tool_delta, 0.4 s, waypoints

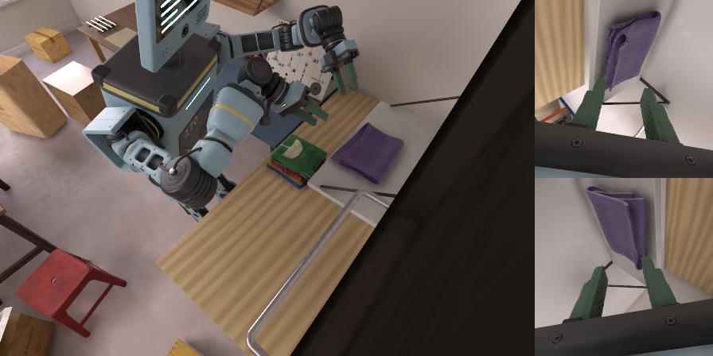R 117 568 603, 80 59 -14, -49 77 41, 40. L 221 572 735, 29 59 -75, 50 -76 -41, 41. Base. Camera 1854, -3 81 58, 100 4 0

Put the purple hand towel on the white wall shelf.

R503516492495499501520 L504482488503503497519 B500500500
